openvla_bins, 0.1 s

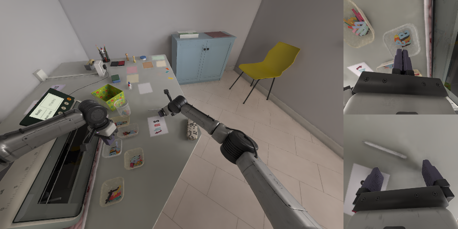R -34 -28 760, -40 15 90, 76 -50 42, 94. L -288 121 532, 2 77 64, -96 -16 22, 1. Base. Camera 564, 0 -68 -74

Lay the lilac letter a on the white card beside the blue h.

128 128 128 128 128 128 255 128 129 130 127 125 125 35 128 128 128
